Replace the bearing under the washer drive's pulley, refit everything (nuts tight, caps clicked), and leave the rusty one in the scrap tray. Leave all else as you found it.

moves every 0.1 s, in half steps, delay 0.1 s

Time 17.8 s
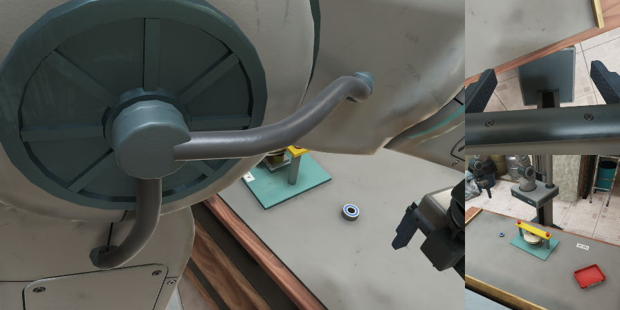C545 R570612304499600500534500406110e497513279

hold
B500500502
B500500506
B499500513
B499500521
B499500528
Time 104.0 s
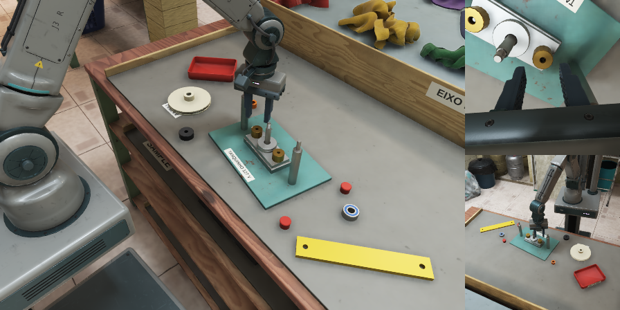C545 R521642426500600500410500543039e456528400

R500538500
R498526501
R500516500
R499508498
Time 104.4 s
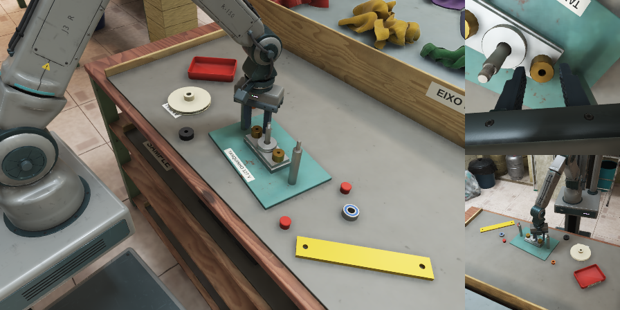C545 R521650426500600500410500543039e461532401

R500502500
R500500500
R500500500500500500461
hold
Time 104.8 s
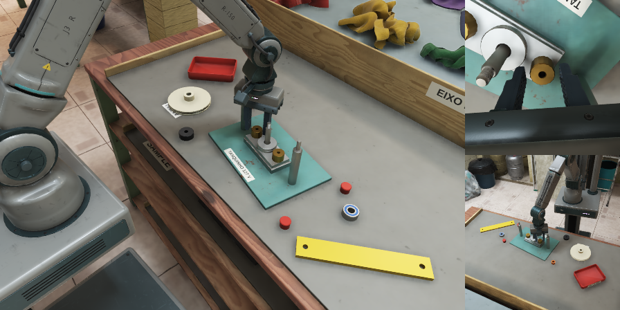C545 R521650426500600500410500543037e461532401

hold
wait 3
R500500500500458500500
R500500500500416500500
R500500500500400500500
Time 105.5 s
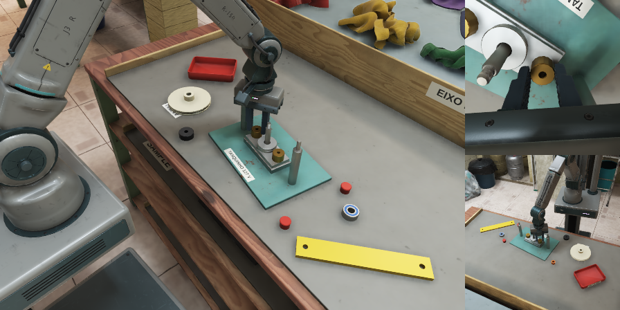C545 R521650426500600500405500532028e461532401

R500500500500400500500
R498500501500398500500
R498500501499398498500
R498500501499400498500e518500468
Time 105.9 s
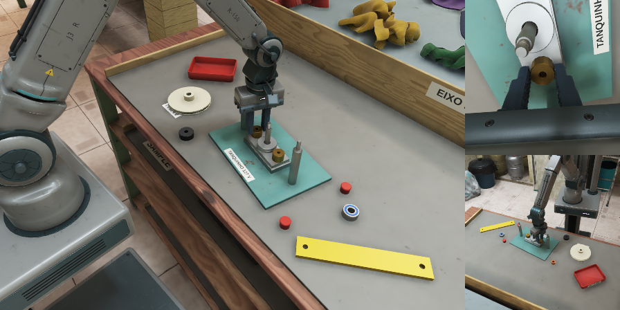C545 R521650426500600500413500451028e466532393

R498500501500400500500
R498500501500400500500
R498500501500406500500
R498500499500440500500
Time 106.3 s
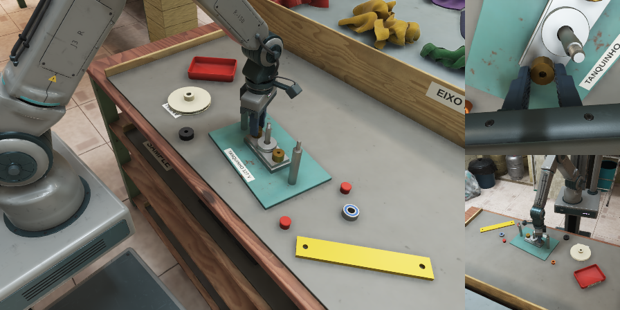C545 R521650426500600500461500408028e469532388

R498500499500478500500
hold
hold
R498500499500502500510
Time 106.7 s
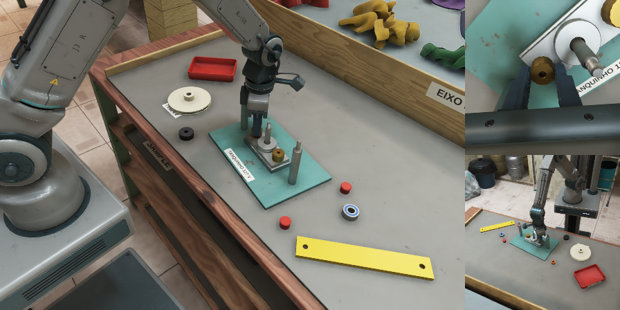C545 R521650426500600500487500401028e470532386

R498500499500502500509
hold
hold
R500500500500522500500
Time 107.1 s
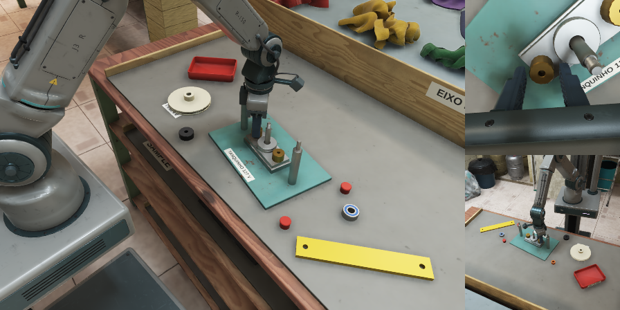C545 R521650426500600500487500401037e470532386

R500500500500562500500
R501500502500592500500
R501500502500600500500
R500500500500600500500e486498523
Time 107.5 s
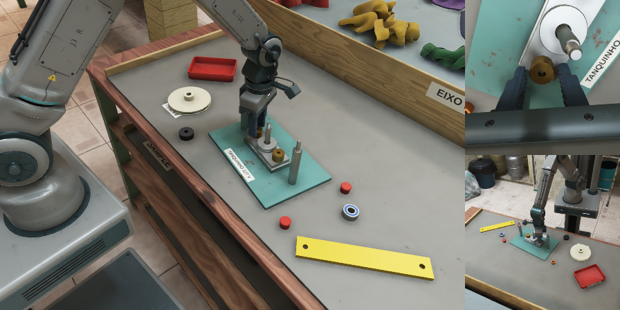C545 R521651426500600500442500419037e468532390

R499500498500600500500
R499500498502600499500
R500500500502600499500
R500500500500602500500
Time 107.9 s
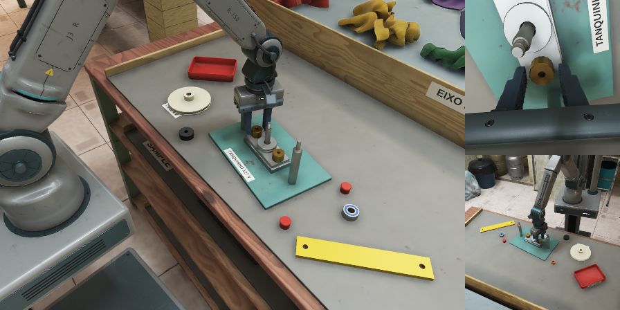C545 R521650426500600500402500480037e464532395

R500500500500602500500
R500500500500578500500
R500500500500538500500
hold
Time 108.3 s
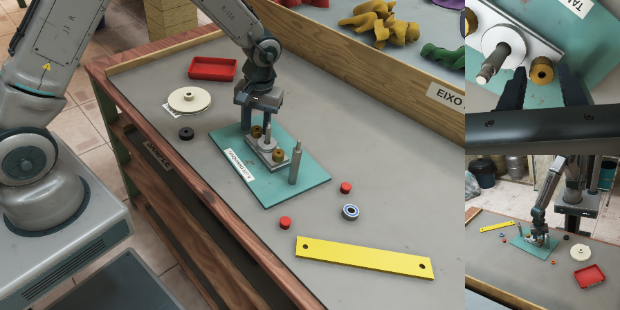C545 R521650426500600500409500542037e461532402

hold
R500500500500498500463
hold
hold
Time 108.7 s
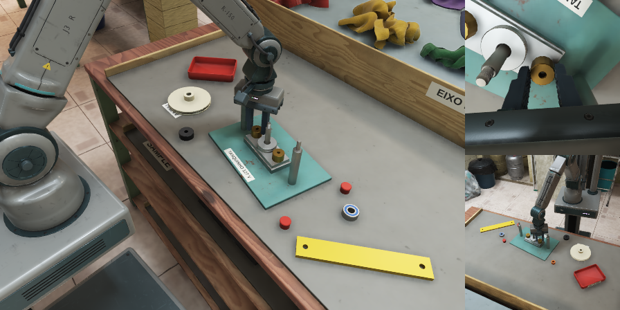C545 R521651426500600500410500543028e460532402

hold
R500500500500476500500
R500500500500436500500
R500500500500406500500e518496468
R500500500500396500500
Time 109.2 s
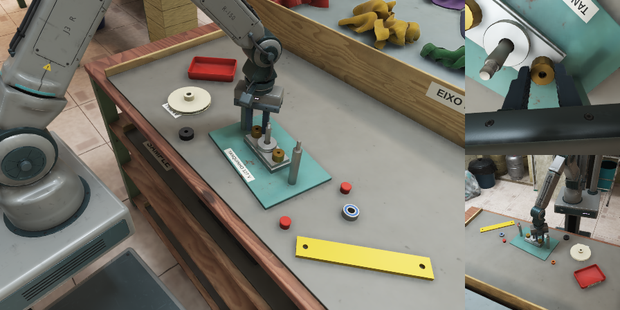C545 R521651426500600500401500513028e463532398

R500500500500396500500
R498500501500396500500
R498500501500396500500
R498500501500394500500
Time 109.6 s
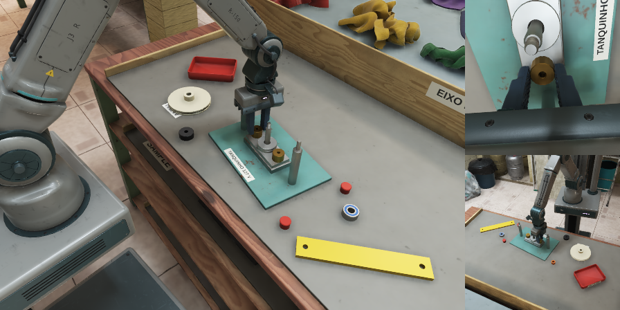C545 R521650426500600500420500440028e466532392

R498500501500418500500e515502473
R498500499500460500500
hold
hold
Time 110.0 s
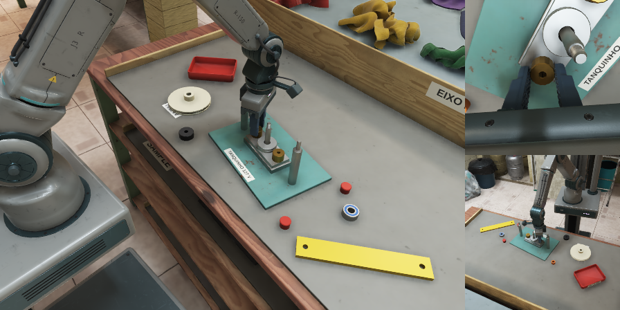C545 R521650426500600500457500410028e468532389

R498500501500500500510
R498500501500500500509
hold
hold
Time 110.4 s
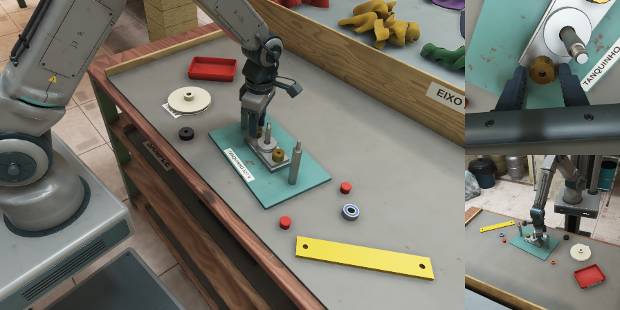C545 R521651426500600500457500410037e468532389

hold
hold
R500498500500508500500
R499498498500544500500
R500498500500582500500
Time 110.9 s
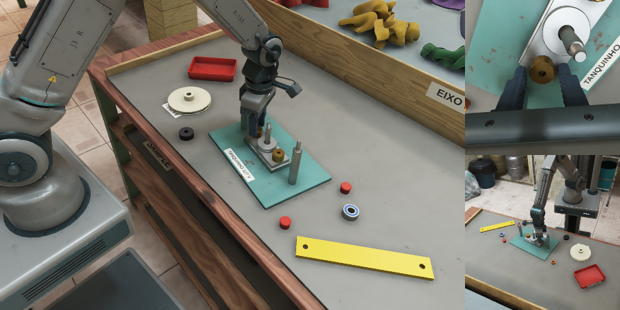C545 R521650426500600500452500412037e468532389

R500500500500602500500
R500500500500606500500
R500500500500606500500e485500525
R500500500500604500500
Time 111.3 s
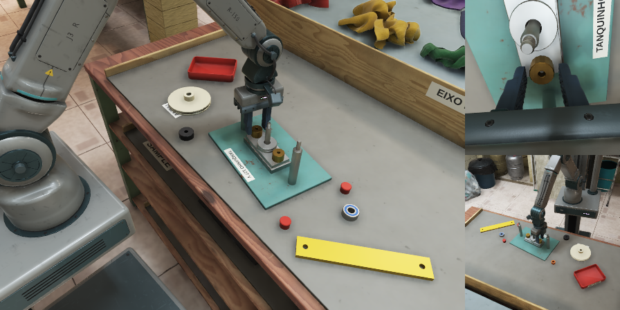C545 R521650426500600500405500468037e464532395

R501500498500604500500
R500500500500598500500
R500500500500562500500
hold
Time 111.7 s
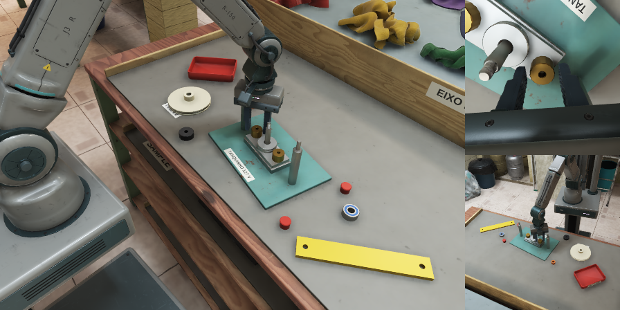C545 R521650426500600500408500539037e461532401

hold
R500500500500500500463
hold
hold
hold
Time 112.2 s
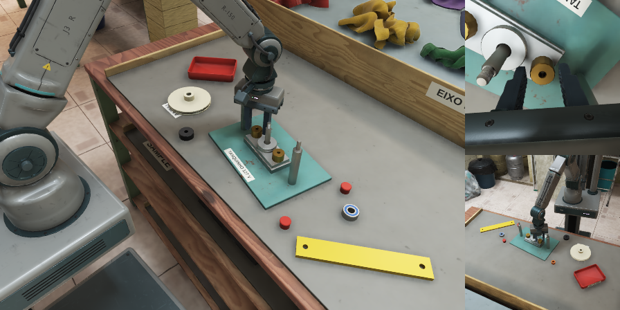C545 R521650426500600500410500543037e461532402

hold
hold
R500500500500492500500
R500500500500458500500
R500500500500420500500
